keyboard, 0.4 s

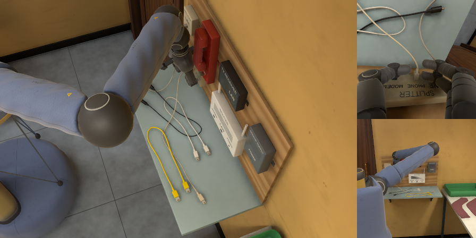R 25 1166 934, 10 97 23, -46 -16 87, 22, tips 0 -23 158, 15 21 160, -15 21 160. Base. Camera 1238, 0 85 53, 100 0 0

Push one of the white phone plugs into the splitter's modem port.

> a26 r20 s16 x1
